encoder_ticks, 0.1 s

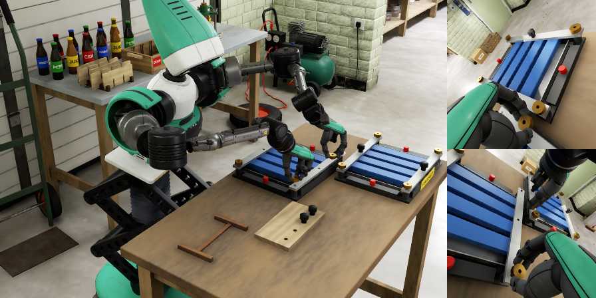R joints 120 44 -103 110 97 -47 5, 514 -20 77, -1 0 -100, 49 87 0, 17, tips 15 32 124, 24 63 125, 6 64 125, -10 42 56, -22 41 51. L joints 115 38 -96 104 63 -100 108, 577 157 86, 0 -1 -100, -71 -71 0, 17, tips 15 -31 124, 24 -63 125, 6 -63 125, -10 -42 56, -22 -41 51. Torso joints 145. Base. Camera 995 -1469 940, -40 80 -45, 90 44 0
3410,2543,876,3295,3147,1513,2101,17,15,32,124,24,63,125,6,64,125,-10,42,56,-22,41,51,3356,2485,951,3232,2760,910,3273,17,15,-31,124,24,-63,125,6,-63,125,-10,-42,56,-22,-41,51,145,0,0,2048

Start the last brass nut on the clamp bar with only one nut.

3407,2542,874,3295,3141,1520,2103,2,15,50,118,22,54,122,6,55,121,-11,43,56,-21,41,51,3363,2584,942,3266,2744,941,3216,2,17,-48,118,22,-53,122,6,-55,122,-10,-42,56,-21,-41,51,145,0,0,2048
